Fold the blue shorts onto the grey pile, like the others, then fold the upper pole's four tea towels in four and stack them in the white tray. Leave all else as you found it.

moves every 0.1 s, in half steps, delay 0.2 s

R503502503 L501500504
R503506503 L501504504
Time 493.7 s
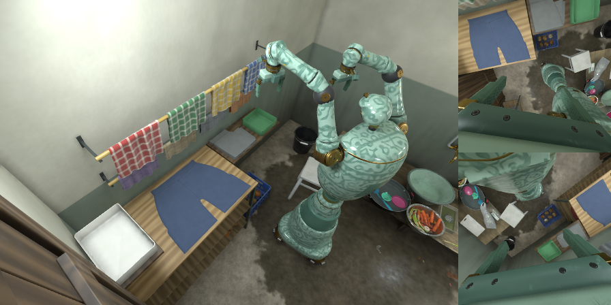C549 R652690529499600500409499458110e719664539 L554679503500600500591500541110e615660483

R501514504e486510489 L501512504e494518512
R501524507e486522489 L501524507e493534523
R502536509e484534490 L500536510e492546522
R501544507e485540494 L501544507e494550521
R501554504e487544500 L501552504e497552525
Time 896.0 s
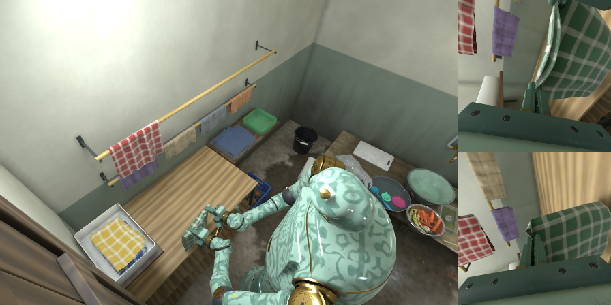C549 R480797409424543548537590478003e587756409 L461796376423542549536591479003e506734288

R484480521491478474500 L512478508490478475500e495488525
R486482521491478476500 L513480510491478474500e497488531
R488480520490478475500 L514480511491478474500
R490476519491478474500 L517476512490478475500
R491472518493478475500 L521472514491480476500
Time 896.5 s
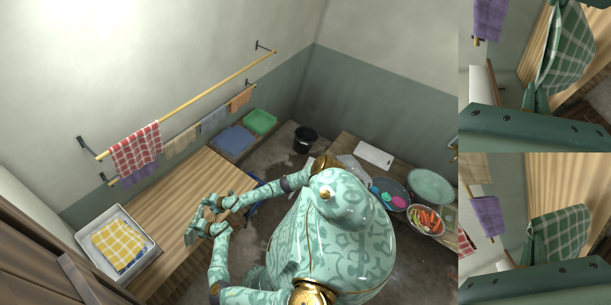C549 R475791414428563529560578481003e582750424 L463790378428563529561577481003e505732295

R491462518495476475500 L523462515495478475500
R492454519499474477500 L525454515499474477500
R494444518501474479500 L530444514501472479500
R495436517501474479500 L534436516500472482500
R495432517502472477500 L534430516500472482500e508478545
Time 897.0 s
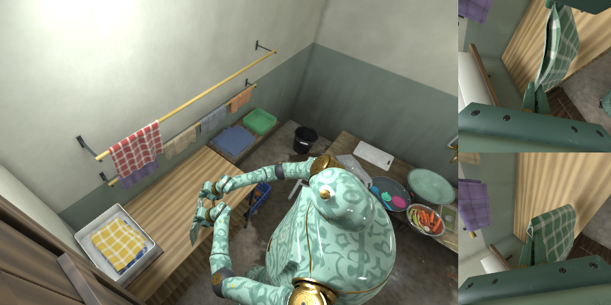C549 R473779420441580511580560496003e574739435 L470778382442580511581559496003e507730304

R497428515502472477500 L531428516502472480500e504470546
R497428513502476480500 L524426514500476482500e506472542
R496428508501480486500 L519426510500478484500
R494428505501484492500 L513426507501482492500
R494426505501490494500 L511428507500488497500
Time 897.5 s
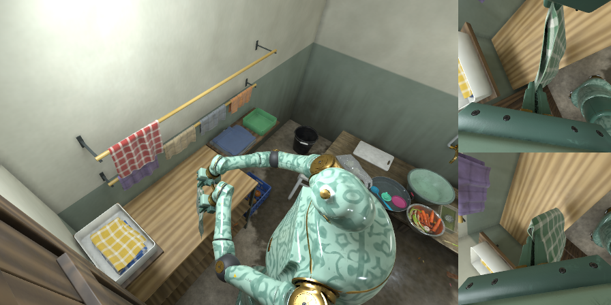C549 R472762423453589501588546515003e564726442 L477761386454589501588546514003e510724315

R497426505502492496500 L508428506502490499500e491462523
R497426505503492497500 L506426508502492499500e475442517
R494428505502492499500 L507426505499492498500e470432514
R494426502500492497500 L507426505500490497500e469424512
R495426504500492497500 L507426505500490497500e471416508
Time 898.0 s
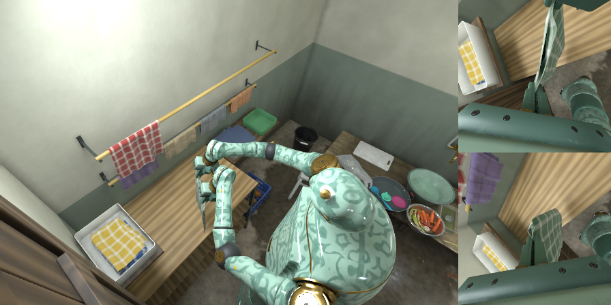C549 R470743424457590498587542524003e558716445 L479742388457590498587543524003e506712321

R494424502502492499500 L505424503500492497500e474408506
R496424501502492499500 L507424502500492497500e480404504
R497422500503492497500 L506424501500490497500e487402503
R496422501503490497500 L504422502500490497500e495404504
R496424501502492499500 L504422502502490496500e504408505
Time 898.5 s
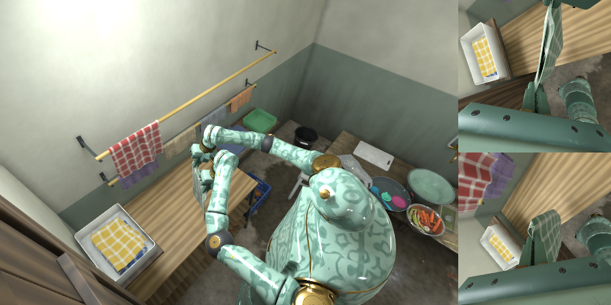C549 R469722425459591495586540531003e552704446 L481721390458591495586541531003e500687323

R497422500502492499500 L504420502503492497500e508412504
R496420498502492499500 L504420502502492499500
R495418497502492499500 L503418500502492499500e523424509
R496422495502492499500 L503422500500492497500
R497438497502494499500 L502438499502492499500
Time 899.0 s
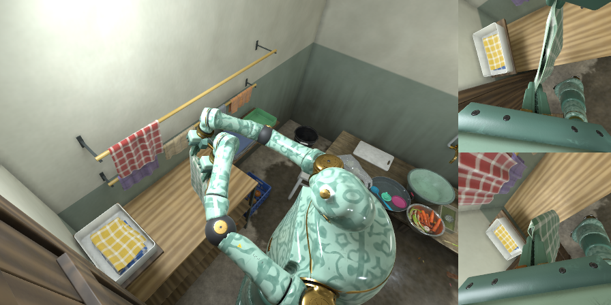C549 R467701425461592492584539538003e546688445 L482700391461592493584539538003e503665324

R499458498502496499500 L502460499
R499480498 L500480500500498500500
L500492500
hold
hold
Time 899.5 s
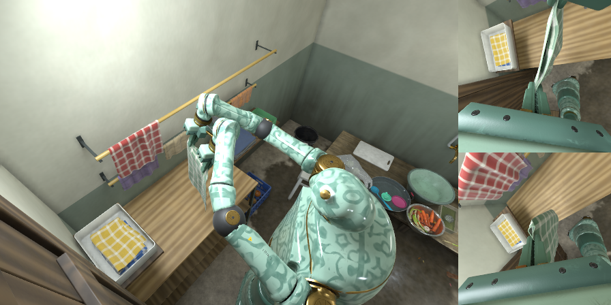C549 R467689424463592492583537542003e544681443 L482688391462592492583537542003e507658326

hold
B501500501
B504500504
B507499508
B510499511
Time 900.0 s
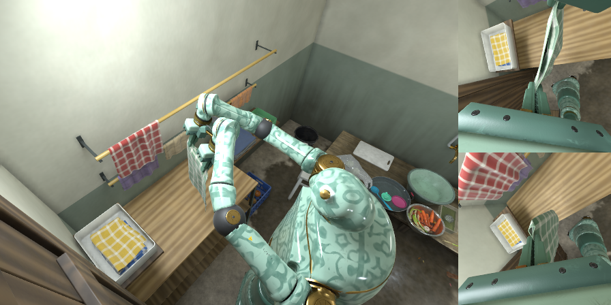C549 R466689424462592492583537542003e543681443 L482688391462592492582538542003e507658326

B512498514
B515498516
B518498519
B520498521
R499500498 B521497523
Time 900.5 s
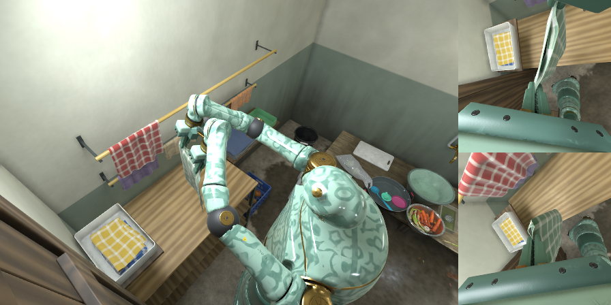C549 R456689421463592490580537546003e530681444 L473688388463592490580538547003e500658324

B522497525
B524497527
B525497528
B525497528
B526497528
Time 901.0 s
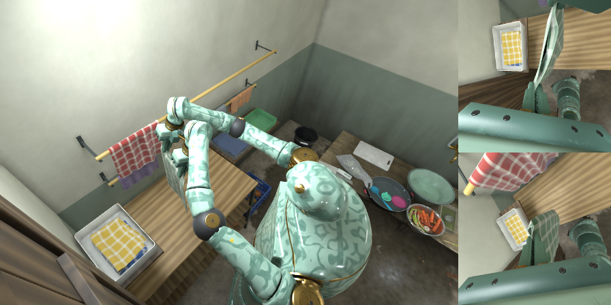C549 R437689413464592486576537554003e508681443 L457688382464592487576538554003e490658321

B526497528
B526497528
B525497527
B523497526
B521497524
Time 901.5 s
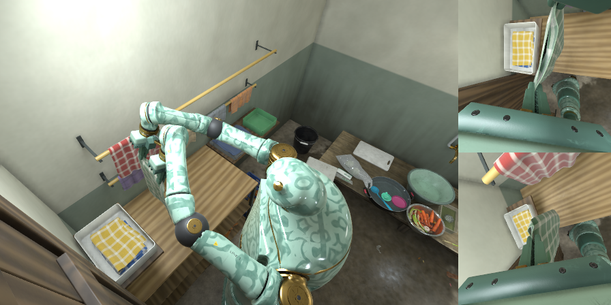C549 R416690403466592483570537561003e484681440 L439688374465592483569537561003e479658317

B520498522
B519498520
B516498517
B513498515
B511499512
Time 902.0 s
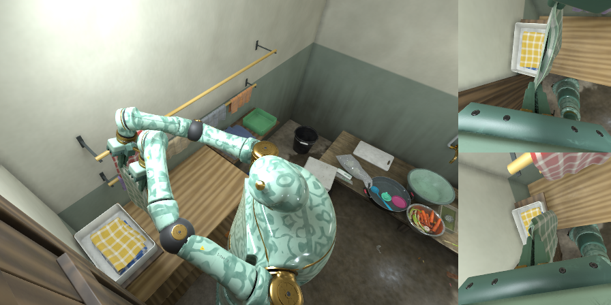C549 R401690393467592480564537567003e466681436 L426688366467592480564537567003e471658313

B508499509
B505499506
hold
hold
hold
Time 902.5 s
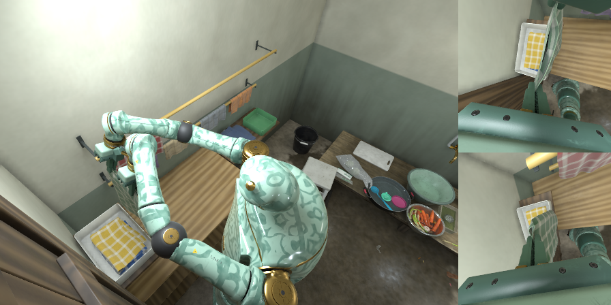C549 R394690388468592479562537569003e460681434 L421689362468592479562537569003e468658311

hold
hold
hold
hold
hold
